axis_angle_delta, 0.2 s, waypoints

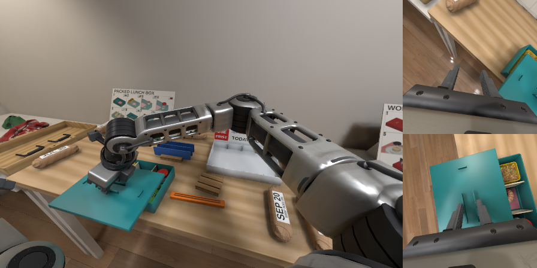R 489 27 968, 37 34 -87, 68 -73 1, 31. L 587 266 1010, 52 -15 -84, -27 -96 0, 49. Base. Camera 116 -49 1291, 73 -47 -49, -54 -84 0

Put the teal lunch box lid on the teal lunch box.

right position: 4.9 -5.4 -0.8; rotation: 0.99 0.07 -0.07 0.8; gripper: 0.0
left position: 0.1 -0.1 0.0
base: -0.1 0.0 0.0
